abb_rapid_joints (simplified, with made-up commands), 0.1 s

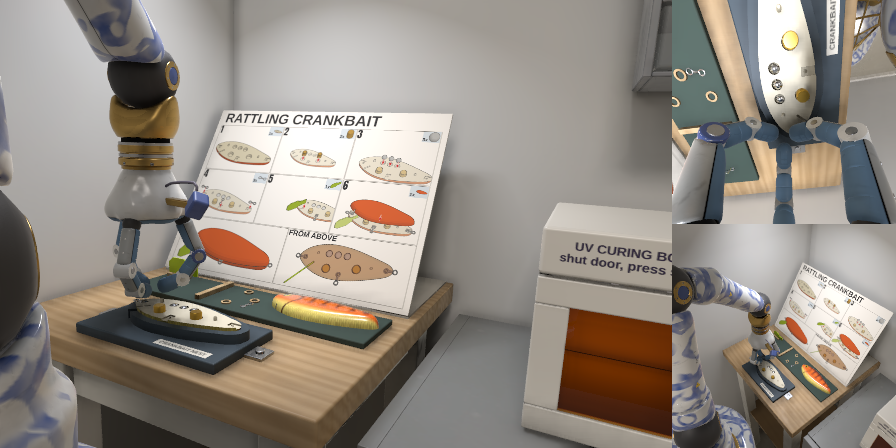R joints -30 14 -46 124 14 48 -124, 406 -75 35, 0 0 -100, -16 99 0, 15, tips 0 -16 133, 13 8 133, -14 8 133. Torso joints 449. Camera -202 -135 229, 95 -26 -18, -26 -97 4
MoveAbsJ [-29.6,14.3,-46.3,123.5,13.9,47.6,-124.4], v10, fine, tool0;
g_MoveTo 14.9;
Set_thumb [0.0,-15.6,132.7];
Set_index [13.1,7.6,132.9];
Set_middle [-13.5,7.9,132.6];
Set_torso [449.2];

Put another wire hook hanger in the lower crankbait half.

MoveAbsJ [-32.7,16.4,-52.4,122.9,17.4,48.5,-106.7], v300, fine, tool0;
g_MoveTo 15.4;
Set_thumb [0.0,-15.7,132.8];
Set_index [13.5,8.2,133.1];
Set_middle [-13.6,7.9,132.5];
